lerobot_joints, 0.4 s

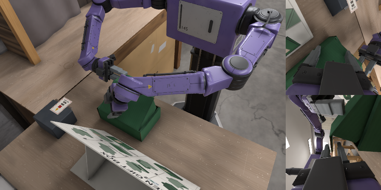R joints 88 61 68 94 31 -75 -22, 485 -132 129, -9 100 0, 27 2 -96, 26. L joints 86 8 96 55 -50 -79 25, 616 -83 107, 2 -58 -82, -62 -64 44, 80. Torso joints 771. Camera 907 373 737, -48 -46 -75, -63 77 -6
{"right_j1.pos": 87.5, "right_j2.pos": 60.7, "right_j3.pos": 67.9, "right_j4.pos": 93.8, "right_j5.pos": 30.5, "right_j6.pos": -75.1, "right_j7.pos": -21.8, "right_grip.pos": 27, "left_j1.pos": 85.6, "left_j2.pos": 8.1, "left_j3.pos": 96.4, "left_j4.pos": 54.7, "left_j5.pos": -49.6, "left_j6.pos": -78.8, "left_j7.pos": 25.5, "left_grip.pos": 85, "t1.pos": 771.0}

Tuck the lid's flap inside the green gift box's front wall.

{"right_j1.pos": 94.3, "right_j2.pos": 66.6, "right_j3.pos": 64.4, "right_j4.pos": 94.0, "right_j5.pos": 28.4, "right_j6.pos": -81.2, "right_j7.pos": -3.4, "right_grip.pos": 27, "left_j1.pos": 85.4, "left_j2.pos": 7.9, "left_j3.pos": 96.4, "left_j4.pos": 54.2, "left_j5.pos": -49.4, "left_j6.pos": -78.9, "left_j7.pos": 25.2, "left_grip.pos": 85, "t1.pos": 770.8}
